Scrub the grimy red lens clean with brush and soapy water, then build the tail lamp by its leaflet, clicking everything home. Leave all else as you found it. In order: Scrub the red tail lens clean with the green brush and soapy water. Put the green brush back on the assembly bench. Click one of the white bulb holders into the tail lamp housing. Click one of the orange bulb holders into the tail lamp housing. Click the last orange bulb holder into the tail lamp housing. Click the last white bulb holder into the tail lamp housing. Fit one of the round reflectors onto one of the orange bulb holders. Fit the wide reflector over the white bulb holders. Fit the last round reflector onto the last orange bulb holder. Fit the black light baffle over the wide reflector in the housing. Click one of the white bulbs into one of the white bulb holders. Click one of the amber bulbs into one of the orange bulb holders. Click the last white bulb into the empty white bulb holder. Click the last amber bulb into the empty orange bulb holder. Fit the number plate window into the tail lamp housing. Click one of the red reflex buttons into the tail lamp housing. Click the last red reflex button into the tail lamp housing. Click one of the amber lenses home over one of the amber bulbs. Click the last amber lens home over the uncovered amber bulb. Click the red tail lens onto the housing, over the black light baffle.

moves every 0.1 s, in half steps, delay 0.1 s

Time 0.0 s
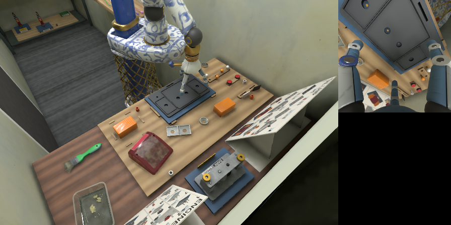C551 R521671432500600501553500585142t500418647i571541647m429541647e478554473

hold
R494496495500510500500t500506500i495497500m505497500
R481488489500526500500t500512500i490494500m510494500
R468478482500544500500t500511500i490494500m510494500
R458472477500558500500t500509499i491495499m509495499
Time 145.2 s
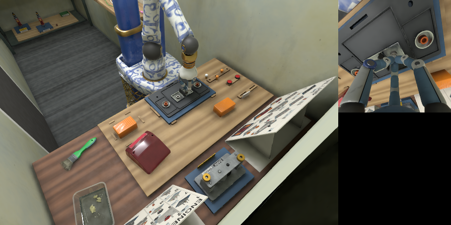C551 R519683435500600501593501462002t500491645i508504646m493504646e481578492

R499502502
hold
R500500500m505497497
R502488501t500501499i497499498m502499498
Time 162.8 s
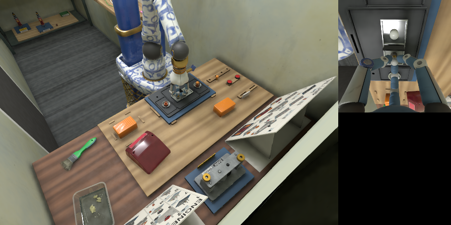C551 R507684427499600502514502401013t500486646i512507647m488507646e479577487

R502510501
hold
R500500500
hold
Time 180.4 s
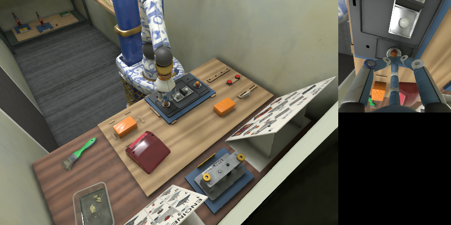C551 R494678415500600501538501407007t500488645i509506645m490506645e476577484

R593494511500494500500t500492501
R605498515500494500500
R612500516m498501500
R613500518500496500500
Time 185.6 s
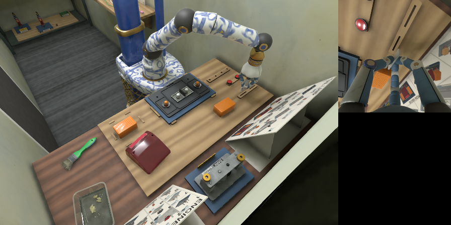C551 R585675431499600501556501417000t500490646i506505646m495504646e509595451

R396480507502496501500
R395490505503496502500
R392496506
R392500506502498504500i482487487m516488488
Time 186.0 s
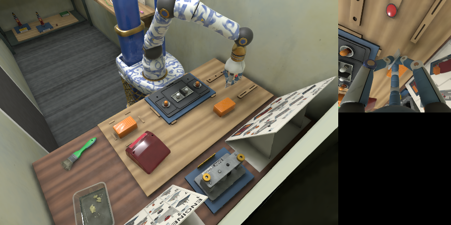C551 R563673432499600502557502418000t500490646i506505646m495504646e492584460

R391500507502496504500
R394500507
R394500507503496502500
R394500507
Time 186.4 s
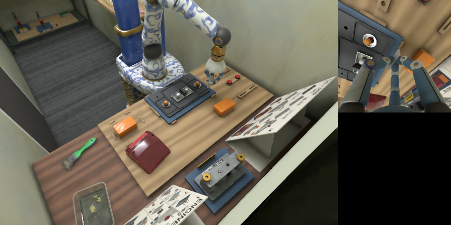C551 R544673434498600502559503419000t500490646i506505646m495504646e482578477

R394500507
R396500507500496503500
R399502506
R415504505503498502500
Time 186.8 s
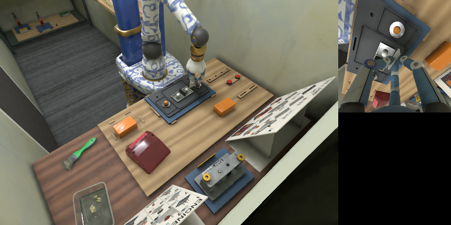C551 R522673435498600503561504421000t500490646i506505646m495504646e479577494

R436504503503498502500
R463504500
R484502501
hold
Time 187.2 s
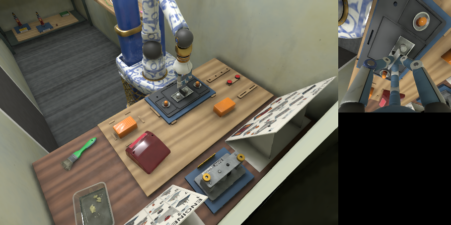C551 R510674436498600505562505421000t500490646i506505646m495504646e478577499

hold
hold
B494500500
B480499500
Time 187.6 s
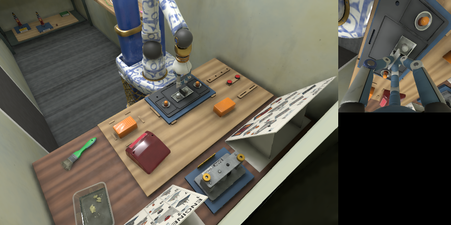C551 R510674436497600505561505421000t500490646i506505646m495504646e478577499

B464499500
B455499500
B457499500
Rt500518490m516487488 B469499500
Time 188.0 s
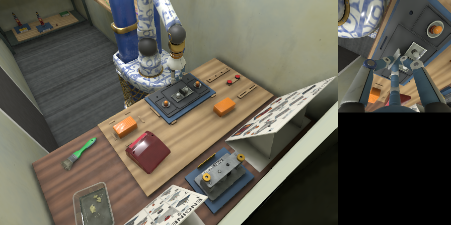C551 R501674448497600504561505421000t500490646i506505646m495504646e467577512

B486499500
hold
hold
hold
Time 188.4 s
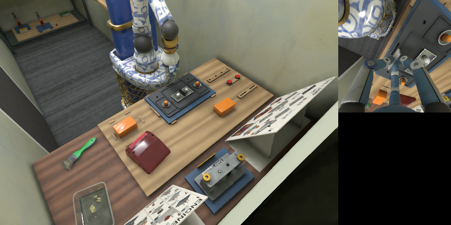C551 R497674451497600505561505421000t500490646i506505646m494504646e465577514

hold
hold
R500520500
R500542500498498499500
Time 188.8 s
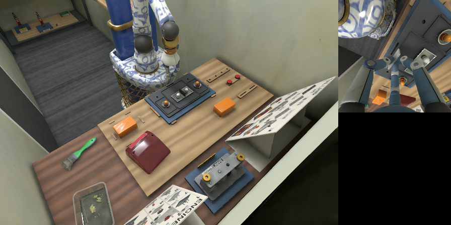C551 R497675452497600504561505421000t500490646i506505646m494504646e465577513

R498550499
R497544500498500499500
R499526502t499518490i483486487m515487488
R500508500
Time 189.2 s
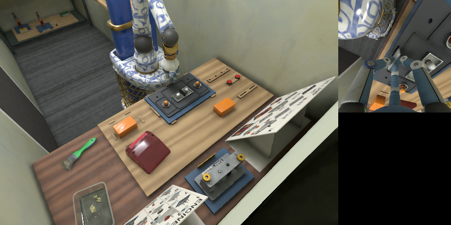C551 R497684452498600504562504422000t500490646i506505646m494504646e465576509

hold
hold
R497504500505500489500
R496510499512500479500
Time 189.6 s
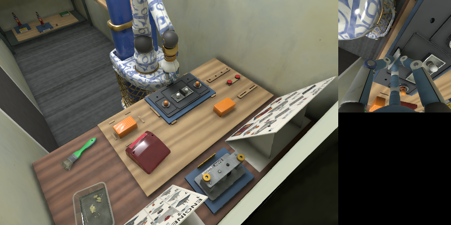C551 R497684452500600505562504422000t500490646i506505646m494504646e465576508

R496512499510500483500
R500510497
R501506496
R501504491
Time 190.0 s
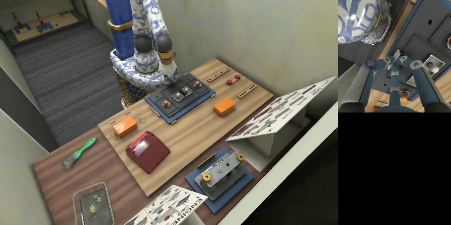C551 R497686451508599509562502422000t500490646i506505646m494504646e464576505

R497502493499500502500
R495502496496500505500
R497504500490500510500
R500506503487500515500
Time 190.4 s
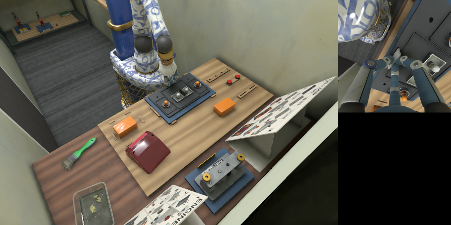C551 R496687451505600507562502422000t500490646i506505646m494504646e465576506

R505512504489500515500
R505514504494500508500t499518489i483486486m514487489
hold
R500506500499500502500
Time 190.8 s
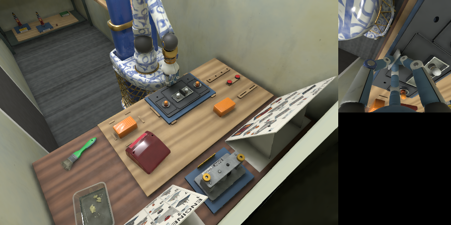C551 R497688452498600502562502422000t500490646i506505646m494504646e465576506

R498506499
hold
hold
R498510499
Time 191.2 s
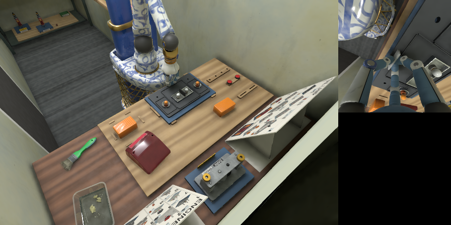C551 R497688452497600501562503422000t500490646i506505646m494504646e465576506

R498516499t499527482i474481476m524481478
R498520499t499535472i465476460m534477463
R498524499t500534473i463477458m537478458
R498524499
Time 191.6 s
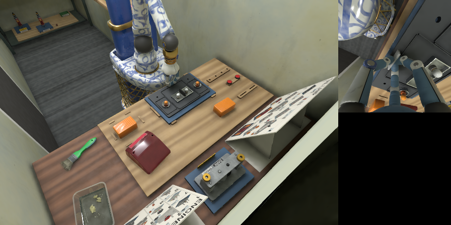C551 R497689452498600501562502422000t500491646i505504645m495503645e465576505

hold
R500516500
R500508500i464478460
R500506500
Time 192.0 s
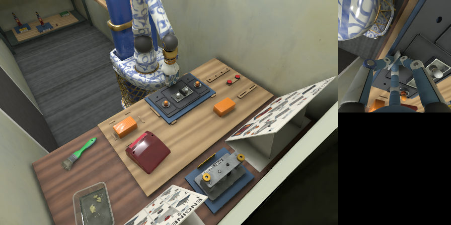C551 R497689452498600501562502422000t500491646i505504645m495504645e465577506

Rm536478459
hold
hold
R500504497t500519489i478487483m522487483
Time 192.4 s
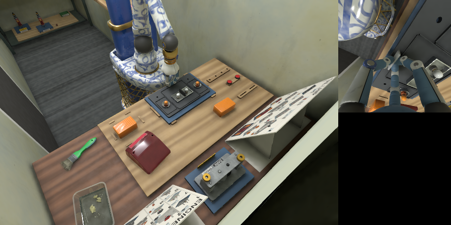C551 R497689452498600501562502422000t500491646i505504645m495504645e465576506

R500500497t500501500i499500500m501500500
R501498498t500499500i501500500m499500500
R501498498t500499500i501501500m499501500
R501494498t500499498i501501499m499501499
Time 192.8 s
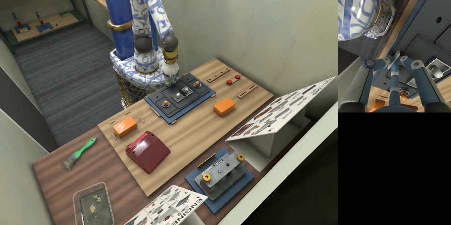C551 R497689452497600501562503422003t500488647i506505646m494504646e465577506

R500488500t500499499i502501500m498502500
R500472500t500494499i507503500m493504500
R500460500t500493500i507503501m493504501
R500470500t500496501i507503501m493503501
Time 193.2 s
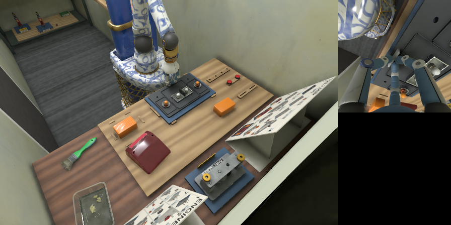C551 R497685451498600501562503422012t500484646i510507645m490507646e465577510

hold
hold
hold
R519486504500496500500t500498500i503501500m497501500
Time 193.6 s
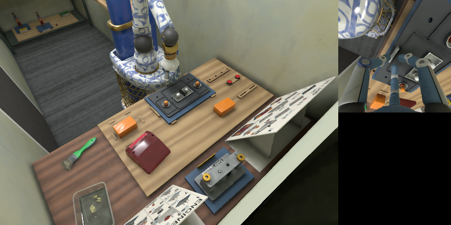C551 R497682451498600501562503422021t500481647i516509646m484509647e465577511

R544474507500492500500t500492500i508504500m493504500
R575474512500488500500t500489500i510505500m491505500
R595484515500486500500
R607490516500484497500t500496500i504503500
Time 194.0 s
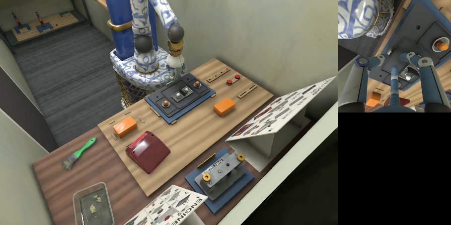C551 R511677454497600501568503427039t500471647i524513646m477513646e466576507

R609496517500484497500
R610498518501484498500m499501500
R612500516501484498500
R612500516500484497500
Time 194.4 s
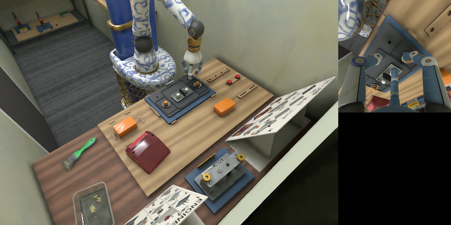C551 R531677457497600501575503434043t500470647i525515646m475514647e471578491

R610502518500484497500e549530419
R610502518500482497500
R612502516501482496500
R610502518500484497500
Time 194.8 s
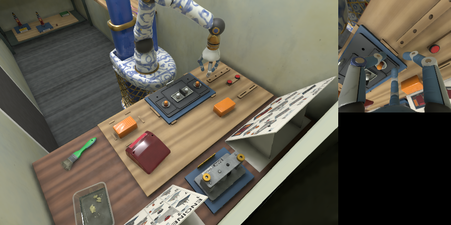C551 R557677461497600500584502445043t500470647i525515646m475515647e484586476

R610502518500484497500
R610508518500484497500
R609514517500484497500
R604526516500484497500
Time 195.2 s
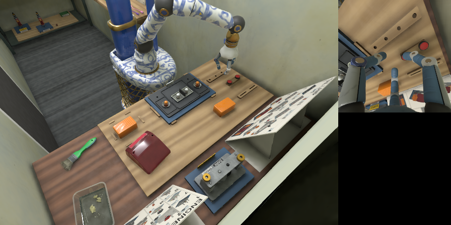C551 R580678465498600500589502455043t500470647i525515646m475515647e502598470

R594538514500486497500
R565546510500490497500
R534544505500494497500
R513528499
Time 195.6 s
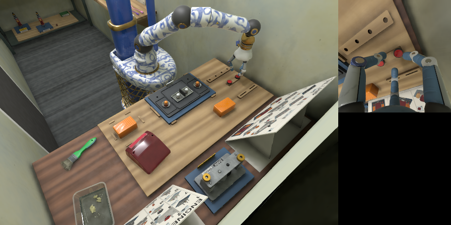C551 R594687468498600501593502462043t500470647i525515646m475515647e516609470

hold
hold
hold
hold
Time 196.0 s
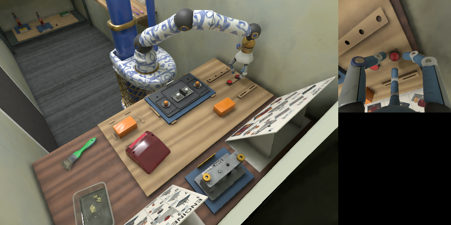C551 R595688468499600500593501463043t500470647i525515646m475515647e516609469

R497512500
R497524500
R500528500e504510491
R500522500e503510492
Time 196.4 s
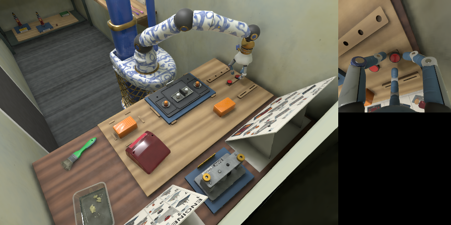C551 R595692468499600500593501463043t500470647i525515646m475515647e516610468

R500512500497500500500e502504497
hold
R500500500500500500500
hold
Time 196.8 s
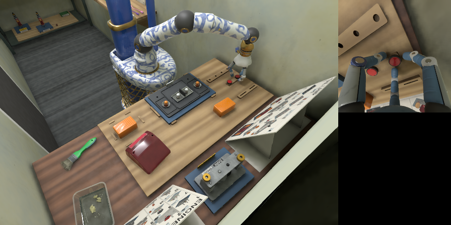C551 R595694468499600499593501463043t500470647i525515646m475515647e517611468

Rt500504500i498499500m502498500
Rt500506500i496498500m504497500
hold
Rt500506500i496497500m504498500
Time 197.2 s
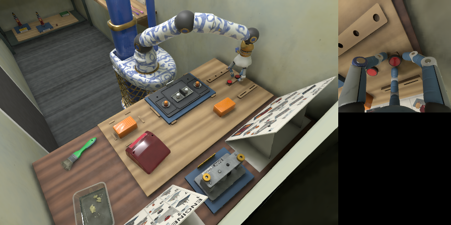C551 R595694468499600500593501463037t500475647i523514646m477513647e517611468

Rt500506500i496497500m504498500
Rt500506500i496497500m504498500
Rt500506500i496498500m504498500
Rt500500499i501500500m505497500
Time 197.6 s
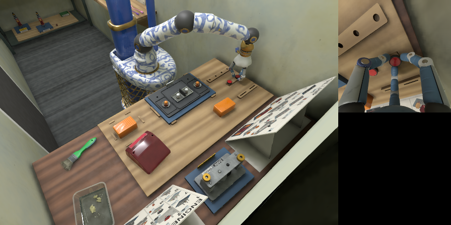C551 R595694468499600500593501463027t500480647i520512647m481511647e517611468

Rt500504498i496497498m504498498
R500500500t500508496i491495496m508495496
R499496502m507496496
R497480500
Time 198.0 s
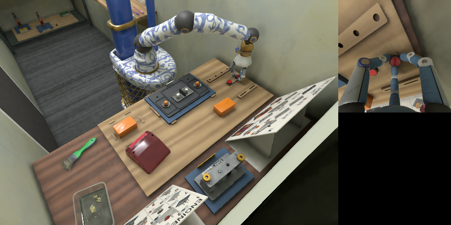C551 R595693468499600500593501463025t500481647i519511647m482510647e517611468

R491462499500502500500
R461456496500508500500i492494496
R426460496500516500500
R402470496500520500500m508495496
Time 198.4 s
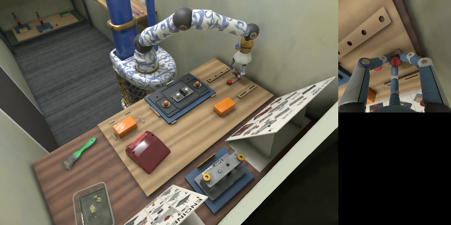C551 R589687467499600499591501459025t500482647i519511646m482511647e508603469

R392482496502522501500t500508497i491494496m509495496
R389490494502522501500i489493495m510494495
R387494492502524501500t500509496m511494495
R387498495500524503500
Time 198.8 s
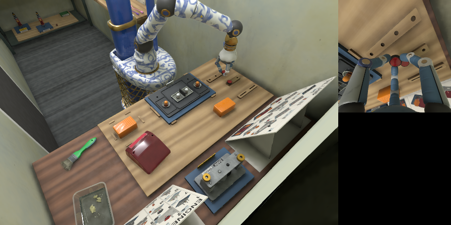C551 R564683466500600500582500443025t500482647i519511646m482510646e490588474

R387500495500524503500
R387500495502524501500
R386500494502524501500
R389500494500522503500
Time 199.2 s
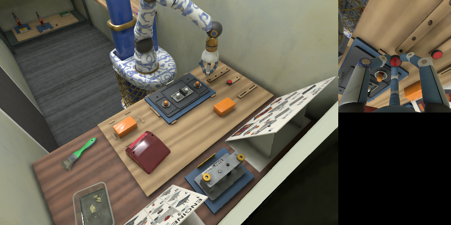C551 R540683464500600500571500430025t500482646i519511646m482510646e474579488

R397504495500520503500
R419512496500516503500
R445516497502512501500
R472512497t500507497i490494496m509495496
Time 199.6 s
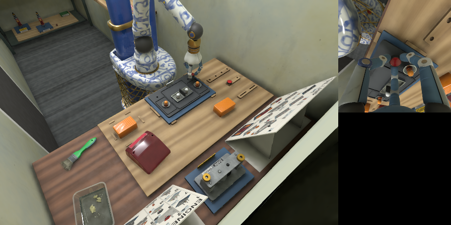C551 R523685464500600500562501422025t500482646i519511646m482510646e468577501

Rt500506498i492495497m507496497
R500500500499500502500
hold
Ri492495496
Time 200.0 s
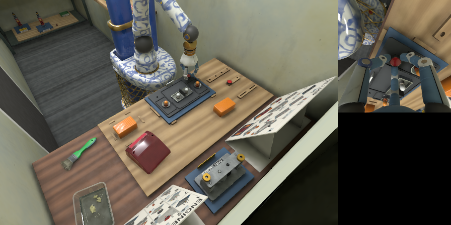C551 R522686464499600500561501421025t500481647i519511647m482511646e468577501

R500500500
R499506502501500498500
R498512503502500497500
R498512499
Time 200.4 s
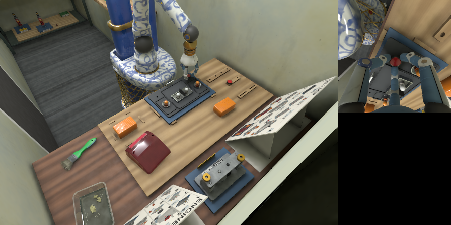C551 R522687464500600501561501421025t500481647i519511646m482510646e468577501

R498510496
R500510497
R499508502
R500506503
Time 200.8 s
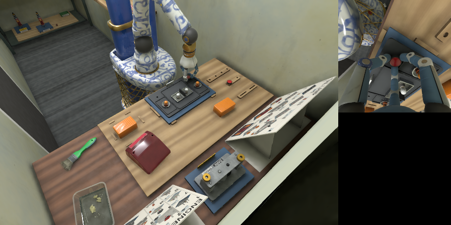C551 R522689464500600501561501421025t500481647i519511646m482510646e468577499

Rt500508497i490494496m509495496
Rt500506497i492495497m507496497
hold
Rt500505498i494496498m506497498
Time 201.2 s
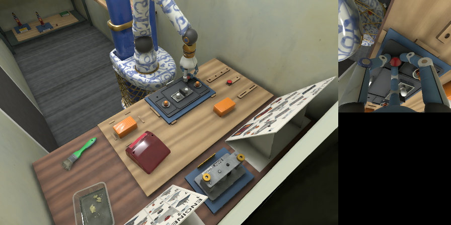C551 R522690464500600501561501421025t500481647i519511646m482510646e468577499

Rt500502499i498499499m502499499
Rt500499500i500500499m499500500
Rt500499500i501501500m499501500
Rt500498500i501501500m498501500
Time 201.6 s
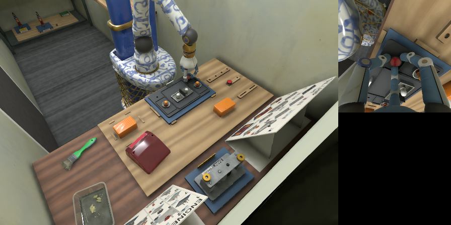C551 R522690464500600501561501421028t500480647i520512646m481511647e468577499

Rt500498500i502501500
Rt500493500i505502500m496502500
Ri504502500
Ri502501500
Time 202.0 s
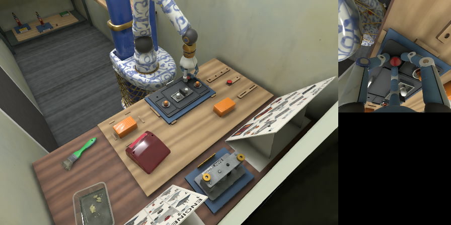C551 R522690464500600501561501421035t500476647i523513646m478512647e468577499

Ri499500500
R498498499
R500484500
R500472500
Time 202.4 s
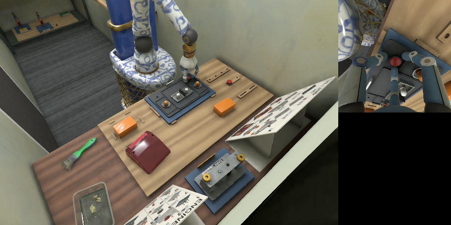C551 R522688464500600501561501421038t500473647i523514646m476513647e468577500

R500478500
hold
R500500500
hold
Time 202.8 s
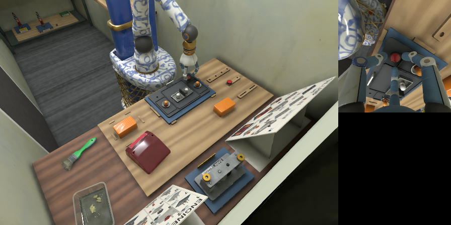C551 R522686464500600501561501421038t500473647i523514646m476513647e467577502

Rt500504500i498499500m503498500
Rt500509500i493496500m508496500
Rt500513500i490494500m511494500
Rt500513500i490494500m511494500
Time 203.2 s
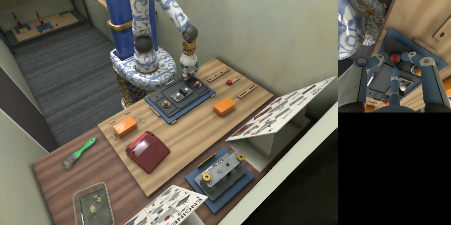C551 R522686464500600501561501421025t500481647i518511647m482510647e467577502

Rt500506500i494496500m505497500
Rt500504500i496497500m505497500
Rt500503498i497498498m504498498
Rt500508496i492495495m510494494
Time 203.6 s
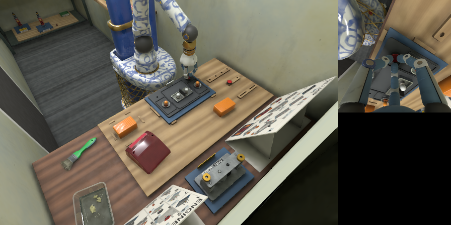C551 R522686464500600501561501421010t500488647i512507647m489507647e467577502

R500502500t500502499i498499499m502499499
R503508500t500498501i500500501m499501501
R504516498499500502500i502501503
R503520500t500498501
